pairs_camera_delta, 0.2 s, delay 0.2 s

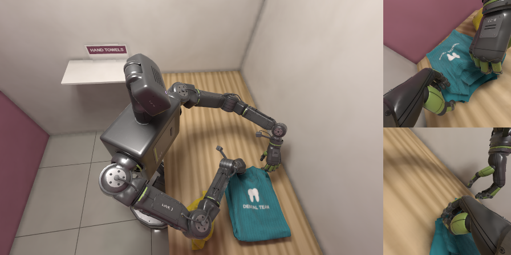R 238 234 1028, -9 52 85, 90 -32 29, 0, tips 16 47 121, 26 56 125, 4 57 124, -13 53 122, -27 54 109. L 399 204 1003, -13 53 84, 2 -84 54, 37, tips 15 -22 124, 21 -73 125, 4 -73 125, -12 -73 121, -28 -77 109. Base. Camera 1020, 7 -56 -82

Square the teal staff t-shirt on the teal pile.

R: position x=+0 y=+0 z=+0 thumb thumb_x=+5 thumb_y=+31 thumb_z=-20 index index_x=-6 index_y=-19 index_z=-9 middle middle_x=+1 middle_y=-11 middle_z=-5 ring ring_x=+0 ring_y=+1 ring_z=+0 little little_x=+0 little_y=+0 little_z=+0 | L: position x=+0 y=+22 z=+3 rotation rx=-2.0 ry=+4.4 rz=+6.4 grip=-25 thumb thumb_x=+0 thumb_y=-8 thumb_z=+0 index index_x=+0 index_y=+6 index_z=+0 middle middle_x=+0 middle_y=+3 middle_z=+0 ring ring_x=+0 ring_y=+2 ring_z=+0 little little_x=+0 little_y=+4 little_z=+0 | base forward=+0 left=+0 turn_left=+0.0
